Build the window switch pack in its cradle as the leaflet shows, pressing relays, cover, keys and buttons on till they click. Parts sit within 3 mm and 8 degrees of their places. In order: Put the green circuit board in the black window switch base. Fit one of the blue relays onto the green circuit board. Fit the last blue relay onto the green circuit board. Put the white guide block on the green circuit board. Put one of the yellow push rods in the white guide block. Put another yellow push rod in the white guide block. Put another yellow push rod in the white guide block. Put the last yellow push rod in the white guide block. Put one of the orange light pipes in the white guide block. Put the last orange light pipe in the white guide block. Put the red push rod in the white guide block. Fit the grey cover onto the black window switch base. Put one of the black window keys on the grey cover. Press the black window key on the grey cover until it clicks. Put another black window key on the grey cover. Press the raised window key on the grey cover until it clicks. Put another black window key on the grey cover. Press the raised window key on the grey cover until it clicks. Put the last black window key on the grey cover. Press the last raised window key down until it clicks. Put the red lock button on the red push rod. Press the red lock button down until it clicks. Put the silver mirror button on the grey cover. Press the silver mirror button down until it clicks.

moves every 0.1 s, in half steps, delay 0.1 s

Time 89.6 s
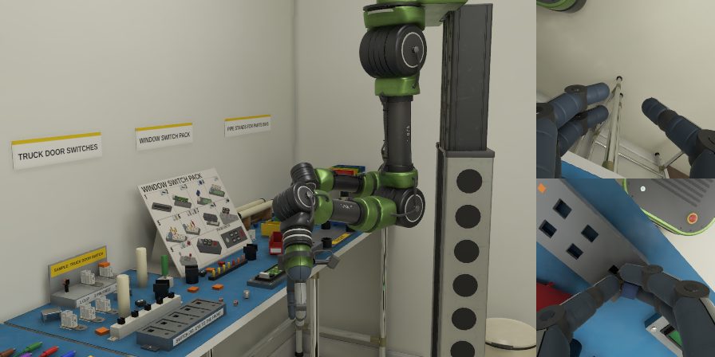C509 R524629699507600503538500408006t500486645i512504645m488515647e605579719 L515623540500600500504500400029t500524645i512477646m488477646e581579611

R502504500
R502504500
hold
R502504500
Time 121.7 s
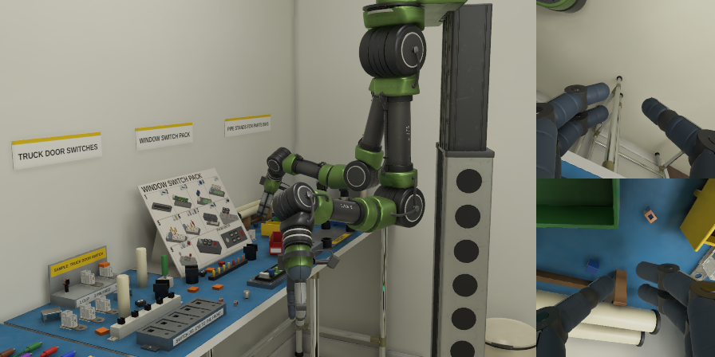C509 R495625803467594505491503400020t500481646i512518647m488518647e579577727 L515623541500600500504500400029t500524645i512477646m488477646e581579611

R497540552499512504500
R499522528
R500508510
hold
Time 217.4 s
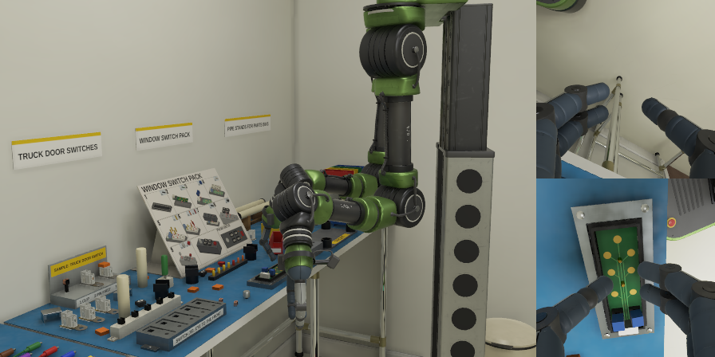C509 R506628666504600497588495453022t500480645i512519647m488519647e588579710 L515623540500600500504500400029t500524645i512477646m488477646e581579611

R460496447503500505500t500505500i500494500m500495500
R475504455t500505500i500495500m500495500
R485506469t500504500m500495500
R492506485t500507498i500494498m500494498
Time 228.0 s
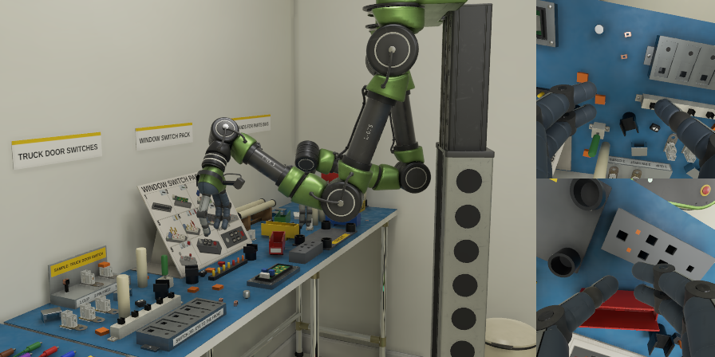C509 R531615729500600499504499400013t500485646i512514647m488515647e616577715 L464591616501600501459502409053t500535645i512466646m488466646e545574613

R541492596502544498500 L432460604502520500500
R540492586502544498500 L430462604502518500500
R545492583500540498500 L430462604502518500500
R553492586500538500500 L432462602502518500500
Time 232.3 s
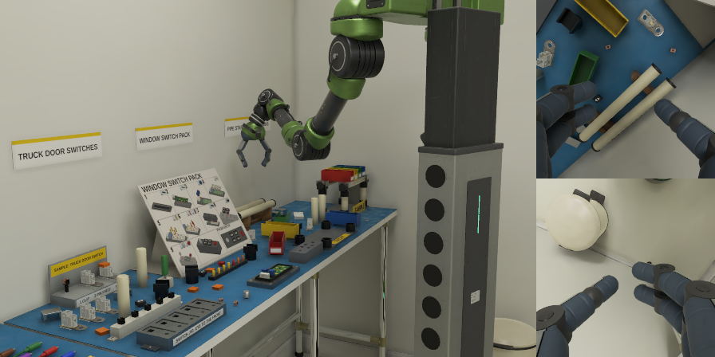C509 R678611802499600500400499498013t500485646i512514647m488515647e646579720 L492575799503600500401503485053t500535645i512466646m488466646e537552727

B501487456
B501489466
B501492477
B500496487
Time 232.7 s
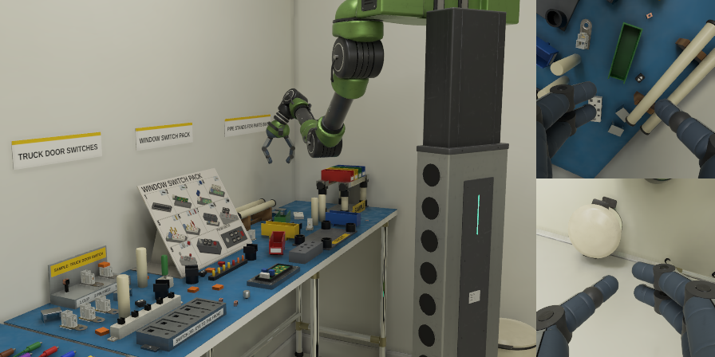C509 R698611797499600500401500512013t500485646i512514647m488515647e655579720 L513576820503600500400503499053t500535645i512466646m488466646e549552742

B501496495
B507488500
B515475501
B522462500
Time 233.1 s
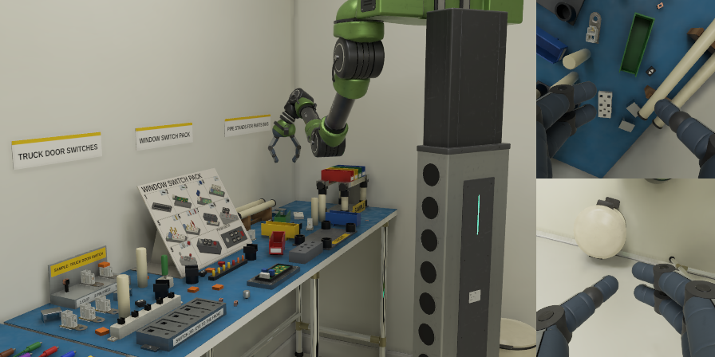C509 R702610797500600500401500514013t500485646i512514647m488515647e658579722 L518575823503600500400503501053t500535645i512466646m488466646e552552746

B526455500
B526455500
B523460500
B517471500
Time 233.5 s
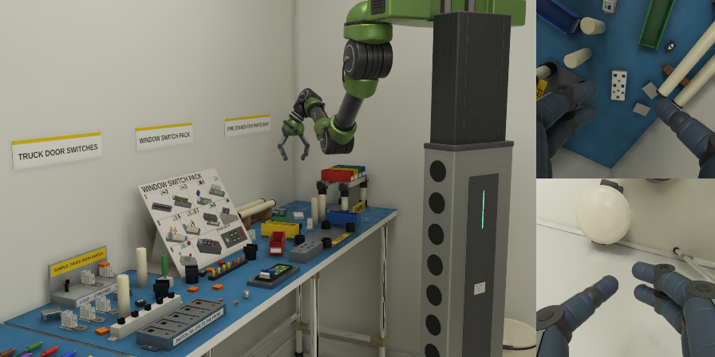C509 R713611816500600499401500514013t500485646i512514647m488515647e669579740 L529576843503600500400503501053t500535645i512466646m488466646e562552764

B509485500
hold
hold
hold
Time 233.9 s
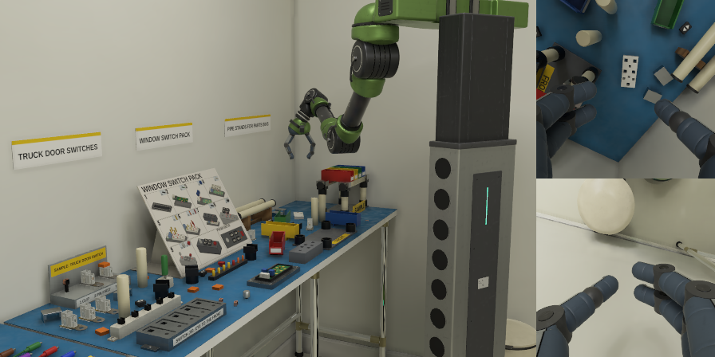C509 R718611824500600499401500514013t500485646i512514647m488515647e673578747 L534576851503600500400503501053t500535645i512466646m488466646e567552772

hold
hold
hold
hold
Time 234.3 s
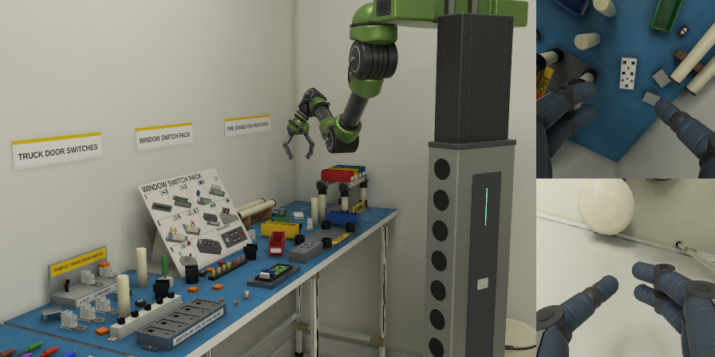C509 R717610823500600500401500514013t500485646i512514647m488515647e673579747 L533576850503600500400503501053t500535645i512466646m488466646e567552772

hold
hold
hold
hold
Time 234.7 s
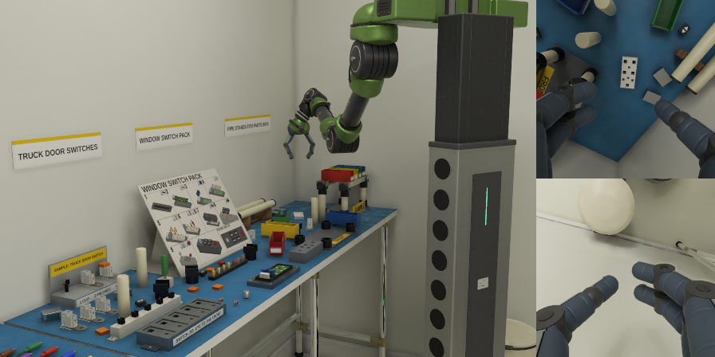C509 R717610823500600500401500514013t500485646i512514647m488515647e673579747 L533575850503600500400503501053t500535645i512466646m488466646e567552772

hold
R500504498 L500502498
R500514498e500514500 L501514496e500514502
R501528496e500532502 L501528496e500530502
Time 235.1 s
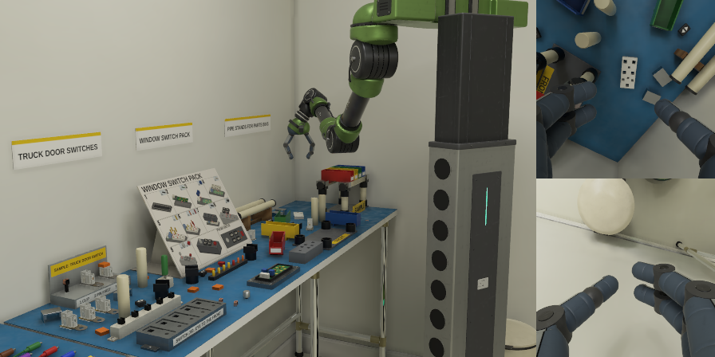C509 R717611824500600500401500514013t500485646i512514647m488515647e673579747 L533576850503600500400503501053t500535645i512466646m488466646e567552772

R499544496e502546502 L499544496e500544502
R498556498e500550500 L498556498e500550500
R500558498e500550498 L498558498e500552498
R500556498e500550500 L500558498e500552498
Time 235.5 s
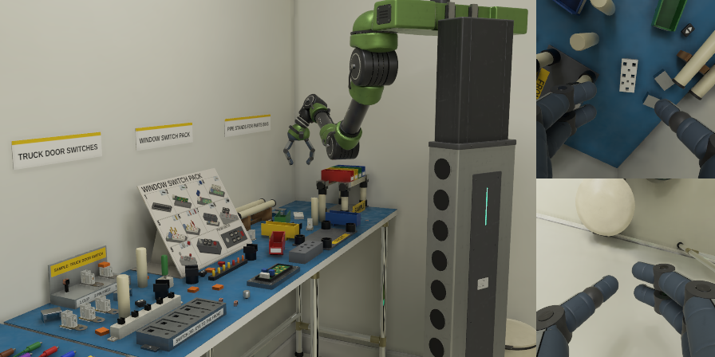C509 R717617823500600500401500514013t500485646i512514647m488515647e673585747 L533581850503600500400503501053t500535645i512466646m488466646e567559772

R500550498e500550500 L500550498e500550500
R500548498e502550502 L500548498e500548502
R500546498e502550502 L500546498e500548502
R500546498e502550502 L500546498e500548502
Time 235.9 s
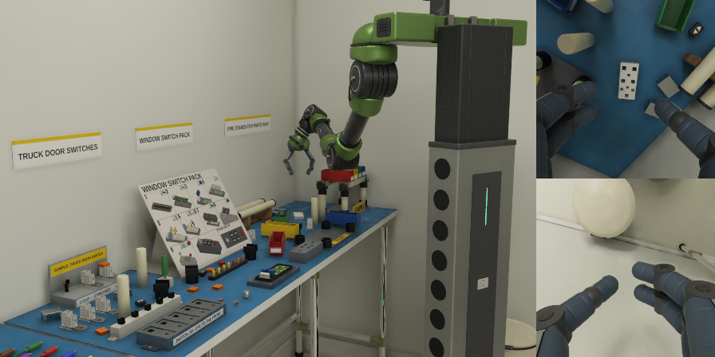C509 R717628823500600500401500514013t500485646i512514647m488515647e673594747 L533593850503600500400503501053t500535645i512466646m488466646e567568771

R500548498e502550502 L500548498e500548502
R500548498e502550502 L500546498e500548502
R500544498e502550502 L501544496e500548502
R498536498e503550505 L499536496e499546504
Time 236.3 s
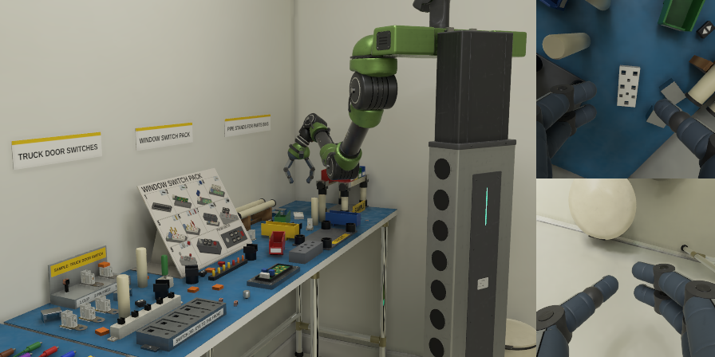C509 R717637823500600500401500514013t500485646i512514647m488515647e673603747 L533602850503600500400503501053t500535645i512466646m488466646e567577772

R498522498e503536505 L498522498e499532504
hold
R500500498 L500500498
hold
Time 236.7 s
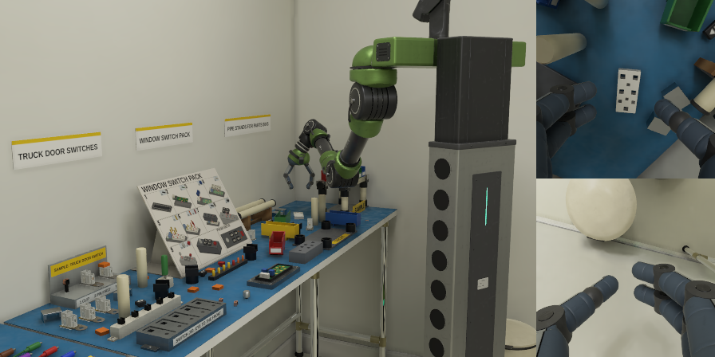C509 R717642823500600500401500514013t500485646i512514647m488515647e673610747 L533607850503600500400503501053t500535645i512466646m488466646e567583772

hold
hold
hold
L500492500
L499492504
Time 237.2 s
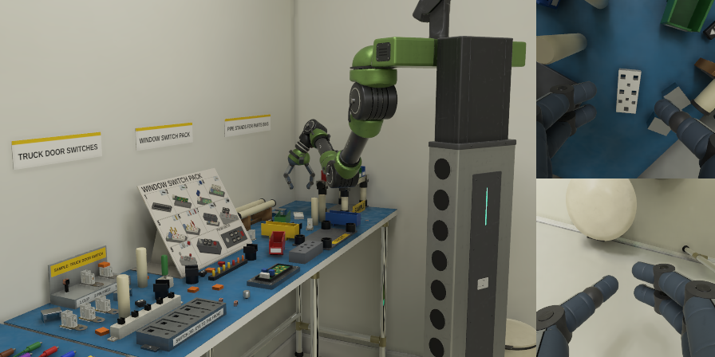C509 R717642823500600500401500514013t500485646i512514647m488515647e673610747 L533607850503600500400503501053t500535645i512466646m488466646e567583772

L498514512
L497548518
L496580524
L497596528500498500500
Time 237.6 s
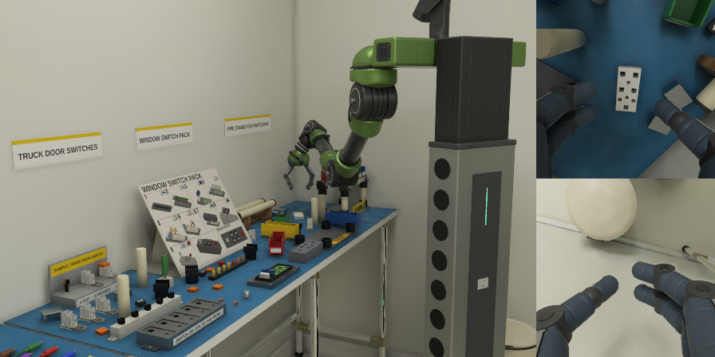C509 R717642823500600500401500514013t500485646i512514647m488515647e673610747 L533609852503600500400503501053t500535645i512466646m488466646e567582773

L497600528
L498592526
L499572520
L498550512
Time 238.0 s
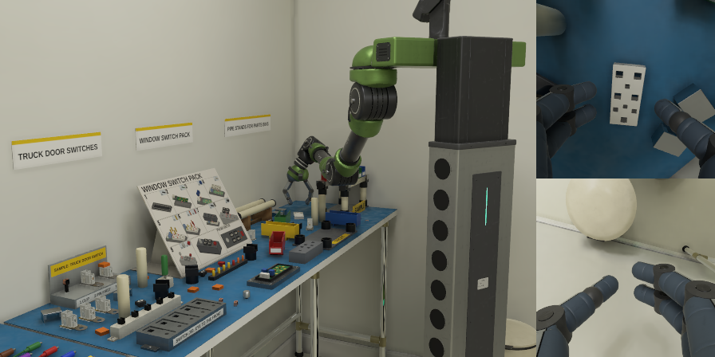C509 R717642823500600500401500514013t500485646i512514647m488515647e673610747 L533625857503600499400503500053t500535645i512466646m488466646e567581774

L499526506
hold
hold
hold
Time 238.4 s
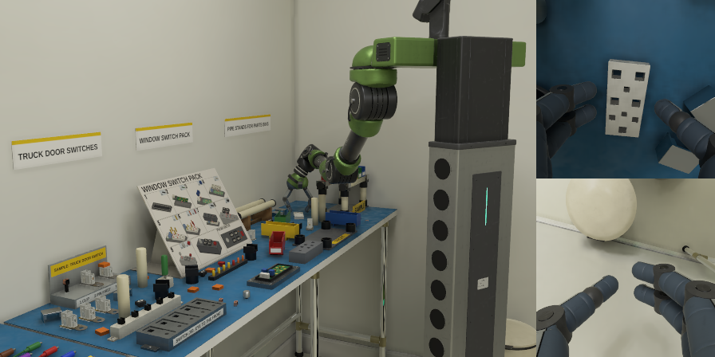C509 R717642823500600500401500514013t500485646i512514647m488515647e673610747 L532633860503600499400503500053t500535645i512466646m488466646e567580775

L500510498
L500522498502500498500
L501528496
L501524496
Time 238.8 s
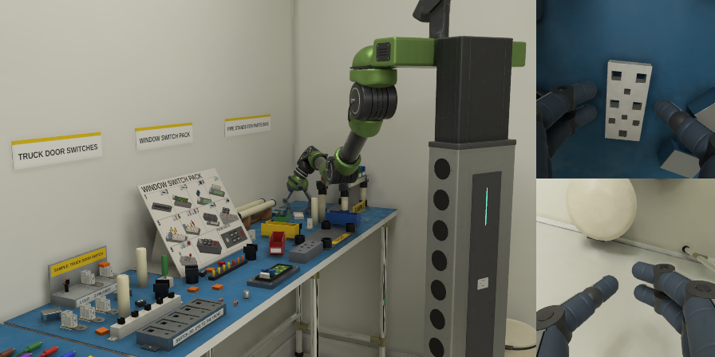C509 R717642823500600500401500514013t500485646i512514647m488515647e673610747 L532636860504600500400504500053t500535645i512466646m488466646e567580775

L501516496
hold
hold
hold
Lt500495500i500505500m500505500
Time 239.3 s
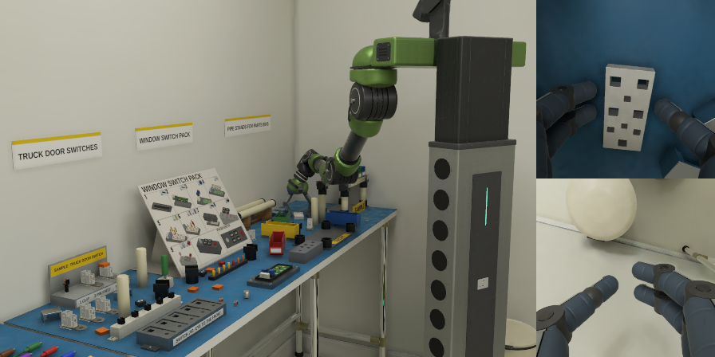C509 R717642823500600500401500514013t500485646i512514647m488515647e673610747 L533639859504600501400504500053t500535645i512466646m488466646e567581775

hold
hold
Lt500495500i500505500m500505500
Li500505500m500505500
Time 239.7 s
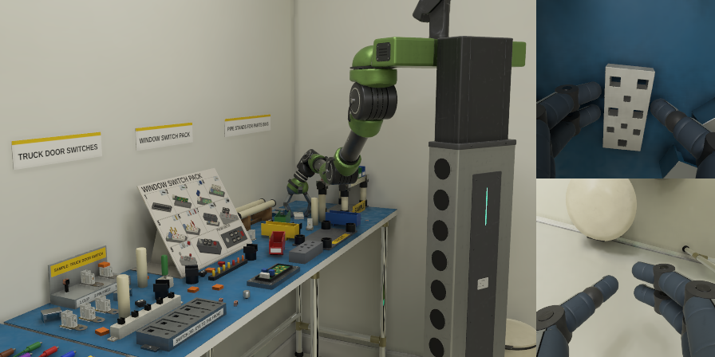C509 R717642823500600500401500514013t500485646i512514647m488515647e673610747 L533639860504600501400504500044t500531645i512470646m488470646e567581775

Lt500495500i500505500m500505500
Lt500496500i500505500m500505500
Lt500499500i500501500m500501500
Lt500496499i500503499m500503499
Lt500491497i500506498m500506498
Lt500489497i500508498m500508498
hold
L501490496i500508498m500508498
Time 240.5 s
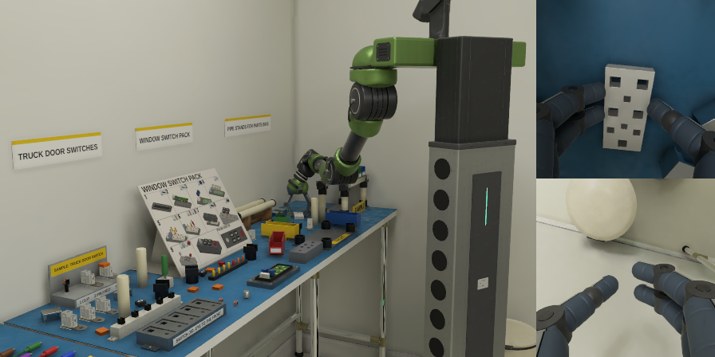C509 R717642823500600500401500514013t500485646i512514647m488515647e673610747 L533639860504600501400504500036t500527645i512475646m488475646e567581775

L501472494
L504452490
L509438483500504500500
L514424476500510500500
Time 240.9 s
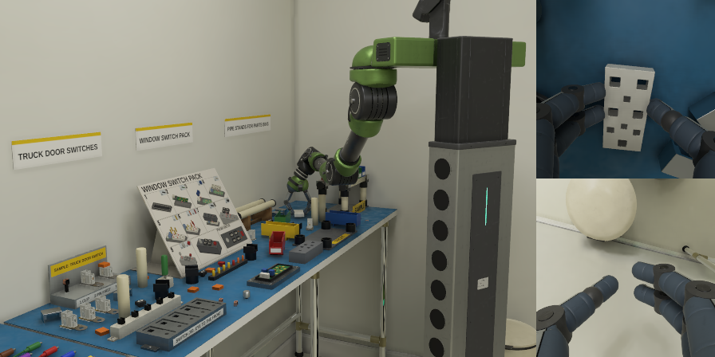C509 R717642823500600500401500514013t500485646i512514647m488515647e673610747 L533636859504600501400504500036t500527645i512475646m488475646e567581774

L518408466500518500500
L523396461500520500500
L526388456498522500500
L531392448498522500500
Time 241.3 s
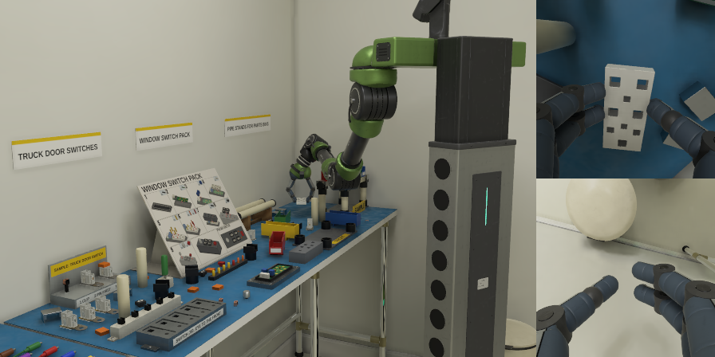C509 R717642823500600500401500514013t500485646i512514647m488515647e673610747 L536620854504600501400503509036t500527645i512475646m488475646e569585770

L537400437498522500500
L541420428500526500500
L541446426500532500500
L541474426498538500500
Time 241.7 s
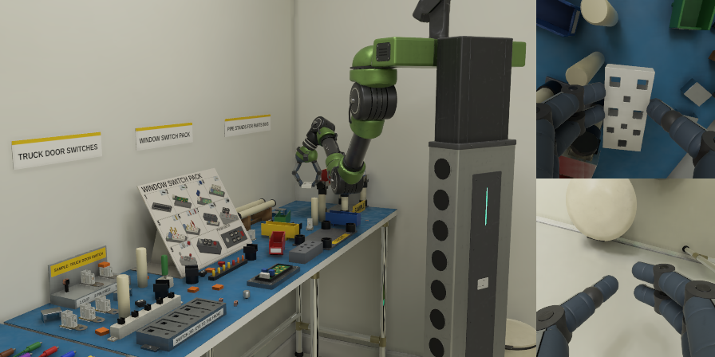C509 R717642823500600500401500514013t500485646i512514647m488515647e673610747 L541603845503600500402503521036t500527645i512475646m488475646e571589766

L543496426498540500500
L545512422498542500500
L546526419498542500500
L549536415498542500500
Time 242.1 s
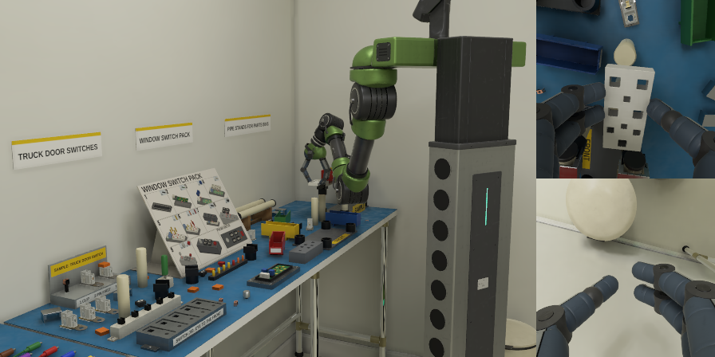C509 R717642823500600500401500514013t500485646i512514647m488515647e673610747 L550599831503600499411503546036t500527645i512475646m488475646e574597756

L551542413500542500500
L551544411500542500500
L551544411500542498500
L549542413498540498500
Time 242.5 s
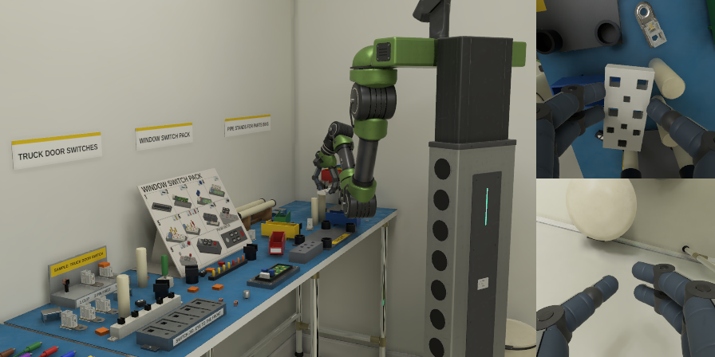C509 R717642823500600500401500514013t500485646i512514647m488515647e673610747 L559606815502600498426503567036t500527645i512475646m488475646e578605739

L548540417498538500500
L540534430500534500500
L531526446500526500500
L518516465500516498500
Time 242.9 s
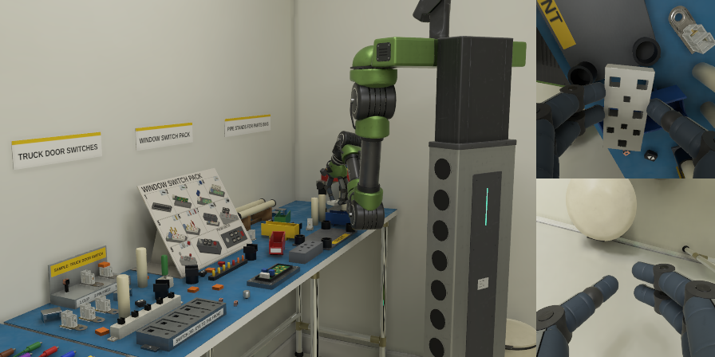C509 R717642823500600500401500514013t500485646i512514647m488515647e673610748 L567614801501600497444503583036t500527645i512475646m488475646e581610720

hold
hold
hold
hold
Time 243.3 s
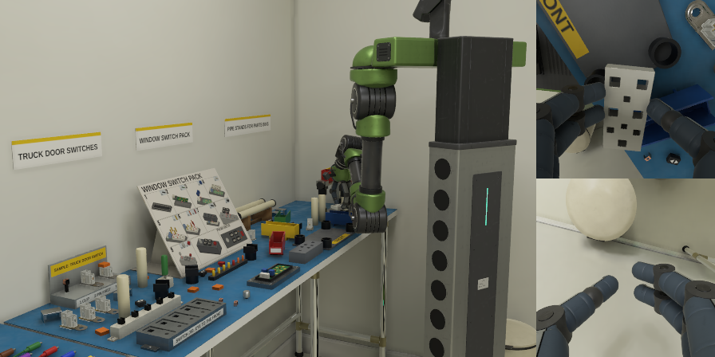C509 R717642823500600500401500514013t500485646i512514647m488515647e673610748 L569616797502600497450503587036t500527645i512475646m488475646e581611714

B500501503
B499506513
B497513527
B495519541
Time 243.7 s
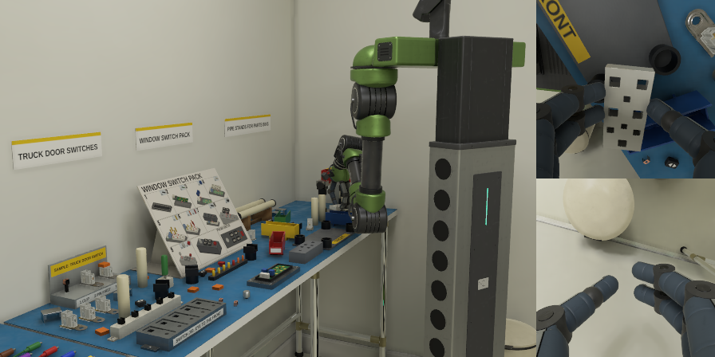C509 R714642825499600499401499512013t500485646i512514647m488515647e672610748 L567616794502600497448504585036t500527645i512475646m488475646e581611712

B493525552
B492529562
L501498496 B491532568
L502498498 B490533572
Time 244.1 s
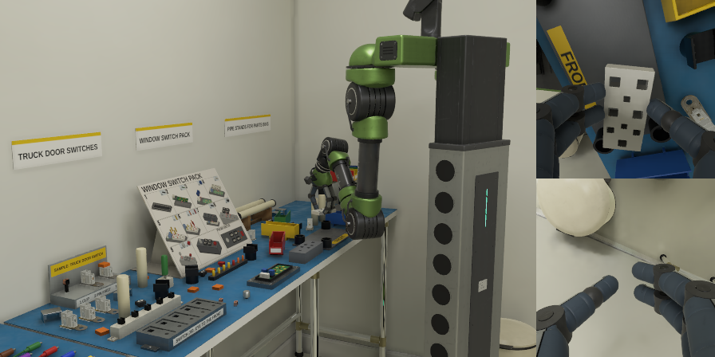C509 R690642826500600500400500498013t500485646i512514647m488515647e660610744 L549616776502600497437504577036t500527645i512475646m488475646e575611696

B490534573
B490533572
B491531567
B492527559
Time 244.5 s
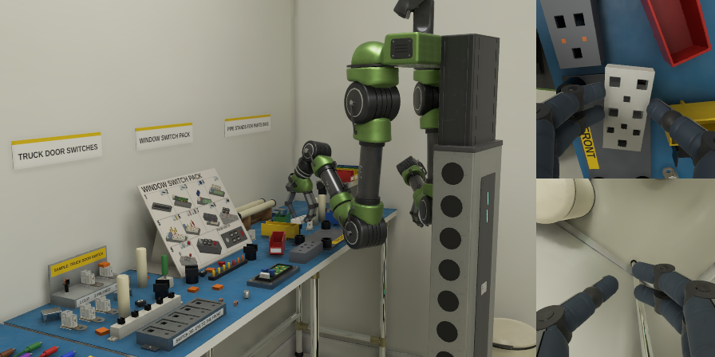C509 R651642822500600500404500473013t500485646i512514647m488515647e643610737 L526616739503600498420504560036t500527645i512475646m488475646e571611671

B494522549
B496517537
B498511524
B499505510
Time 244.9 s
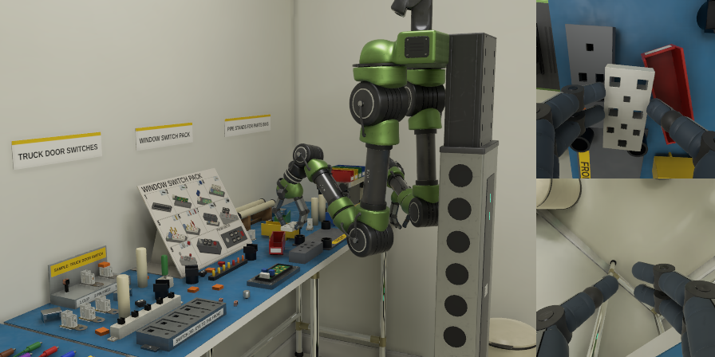C509 R630641816500600500408500460013t500485646i512514647m488515647e633610729 L518616716503600499412503548035t500527645i512475646m488475646e571611653

B500508501
B501519499
B502534499
B503547500
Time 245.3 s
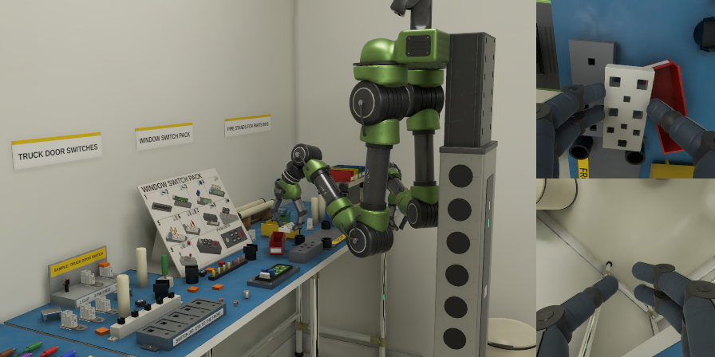C509 R628643814500600499408499460013t500485646i512514647m488515647e630610725 L516616713503600498412503547035t500527645i512475646m488475646e570611648

B504556500
B504560500
B503560499
B503556499
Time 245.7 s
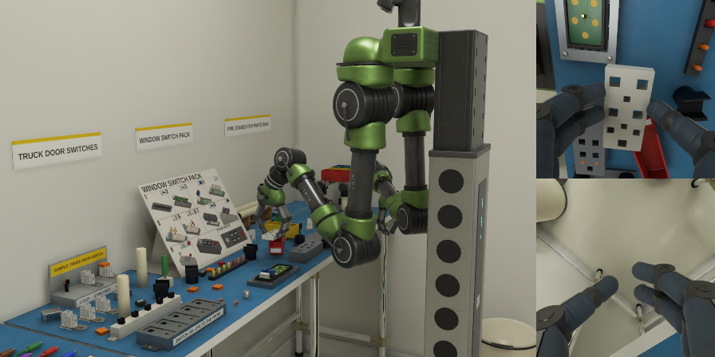C509 R615641793500600500408500460013t500485646i512514647m488515647e618610706 L503616692503600499412504547035t500527645i512475646m488475646e558611629

B503549499
B503540500
B502528500
B501513500
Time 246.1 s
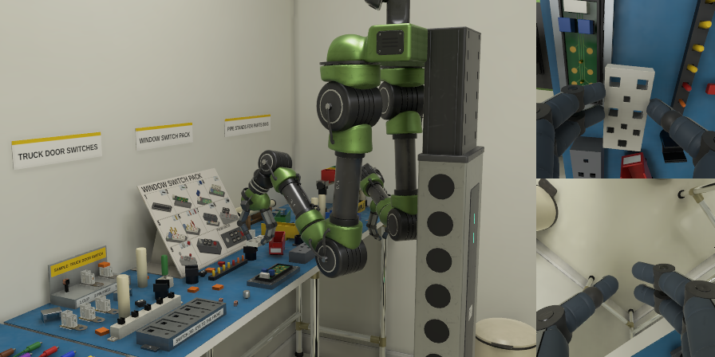C509 R602641773500600500408500460013t500485646i512514647m488515647e606610687 L491616672503600499412504548035t500527645i512475646m488475646e546611610

hold
hold
hold
hold
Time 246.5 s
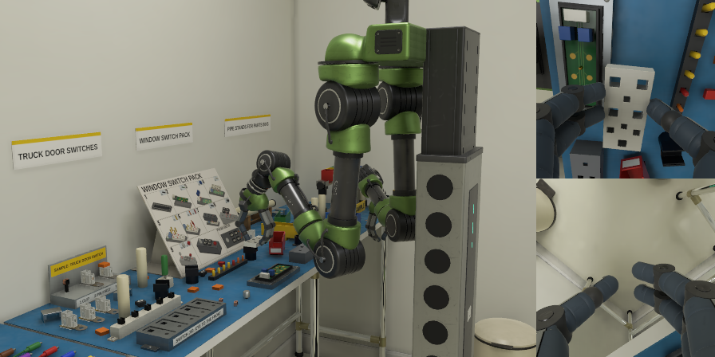C509 R602642773500600499408500460013t500485646i512514647m488515647e604610685 L491616672503600498412503548035t500527645i512475646m488475646e544611608

hold
hold
hold
hold
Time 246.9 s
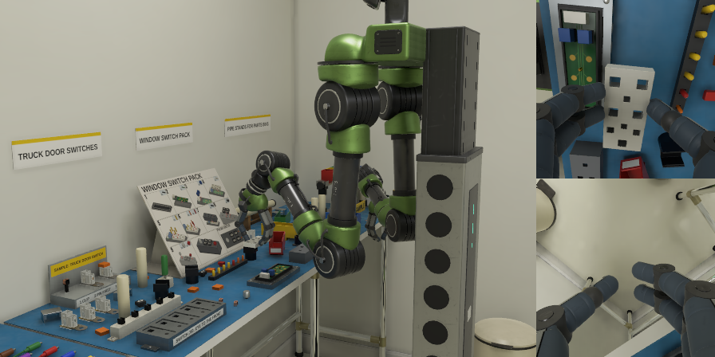C509 R602642772500600500408500460013t500485646i512514647m488515647e604610685 L490616671503600499412504548035t500527645i512475646m488475646e544611608

L515508492
L529520485
L549534474
L560544469500498498500
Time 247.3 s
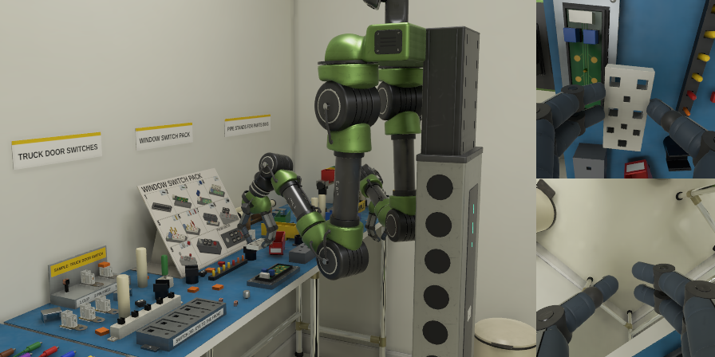C509 R602642772500600500408500460013t500485646i512514647m488515647e604610685 L493618670503600499412503548035t500527645i512475646m488475646e546611605

L562548468
L555546473
L540540480
L524534488
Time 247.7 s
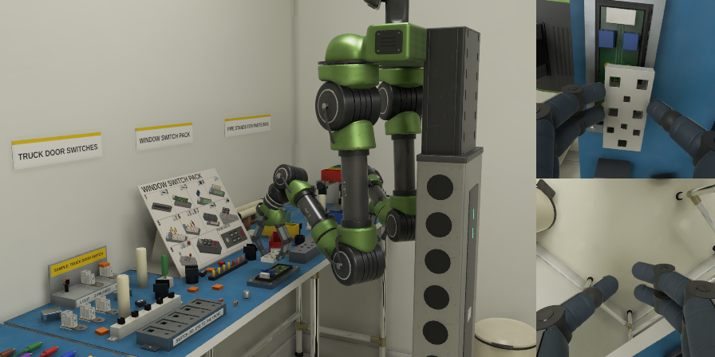C509 R602642772500600500408500460013t500485646i512514647m488515647e604610685 L502626666504600499412504547035t500527645i512475646m488475646e553610593

L511524494
hold
L502502498
hold
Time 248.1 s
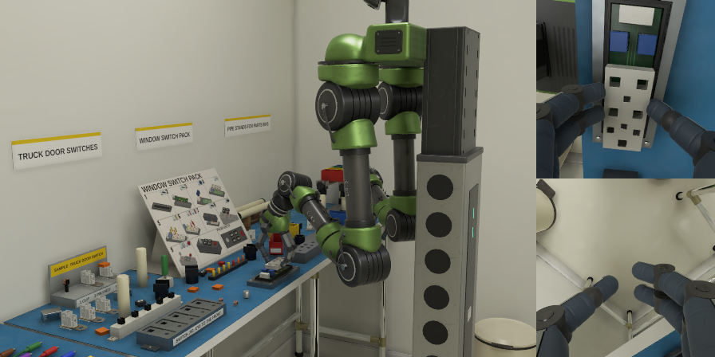C509 R602642772500600500408500460013t500485646i512514647m488515647e604610685 L505631664504600499412504547035t500527645i512475646m488475646e556610587

hold
L500500498
L498504498
hold
L500504498
hold
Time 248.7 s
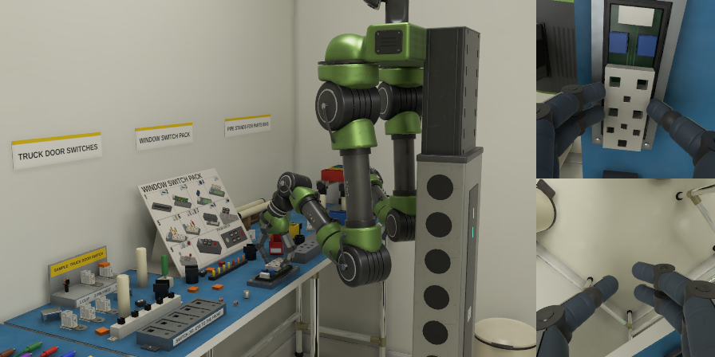C509 R602642772500600500408500460013t500485646i512514647m488515647e604610685 L505631664504600499412504547035t500527645i512475646m488475646e556610587

L502504498
L500508498
L500510498
L500510498
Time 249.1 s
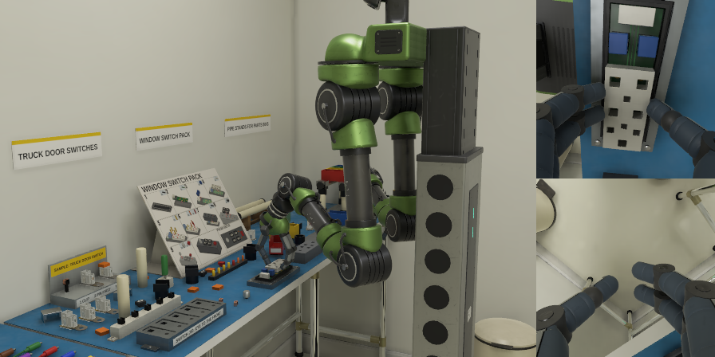C509 R602642772500600500408500460013t500485646i512514647m488515647e604610685 L505632664504600499412504547035t500527645i512475646m488475646e556609587

L500508500
L500506500
hold
hold
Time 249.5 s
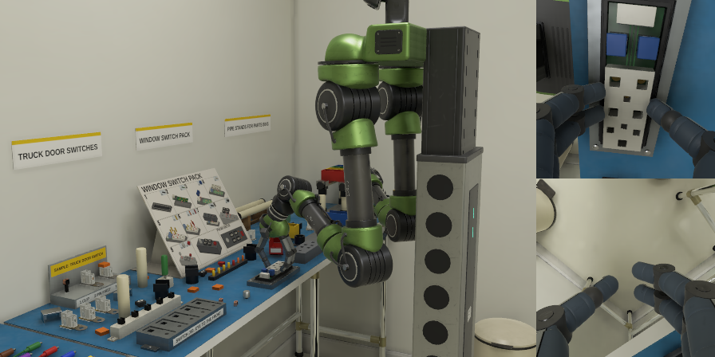C509 R602642772500600500408500460013t500485646i512514647m488515647e604610685 L505634664504600499412504547035t500527645i512475646m488475646e556609586

hold
Lt500495499i500504499m500504499
Lt500499500i500501500m500501500
Lt500502500i500498500m500498500
Lt500503500i500497500m500497500
Lt500504500i500496500m500496500
Lt500505500i500495500m500495500
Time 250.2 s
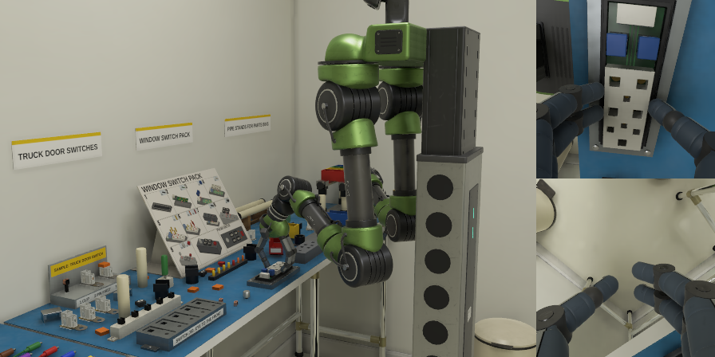C509 R602642772500600500408500460013t500485646i512514647m488515647e604610685 L505634664504600499412504547040t500530645i512472646m488472646e556609586

hold
Li500497500m500497500
hold
hold
Lm500499500
Lt500500501
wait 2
